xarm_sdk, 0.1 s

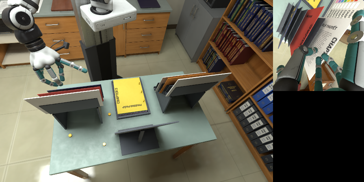R 499 -417 452, 37 8 -92, 72 -66 23, 19, tips 0 -17 147, 112 -36 130, 10 14 147, -10 14 146, -113 -37 129. Base. Camera 990 -401 978, -43 37 -82, 56 83 8
arm.set_servo_cartesian([499.0, -417.4, 451.5, 166.0, -17.7, 51.6])
arm.set_gripper_position(101)
arm.move_thumb(0.0, -17.3, 146.6)
arm.move_index(112.3, -36.3, 129.5)
arm.move_middle(10.3, 14.2, 146.5)
arm.move_ring(-10.0, 14.1, 146.4)
arm.move_little(-113.1, -36.9, 128.8)
base.move(0.0, 0.0, 0.0)

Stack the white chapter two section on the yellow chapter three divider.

arm.set_servo_cartesian([520.0, -450.7, 482.4, 160.6, -12.9, 59.1])
arm.move_thumb(0.0, -17.5, 146.6)
arm.move_index(112.0, -36.4, 130.0)
arm.move_middle(10.7, 14.1, 146.9)
arm.move_ring(-9.9, 13.8, 146.2)
arm.move_little(-113.7, -36.9, 128.2)
base.move(0.1, -0.1, 0.0)
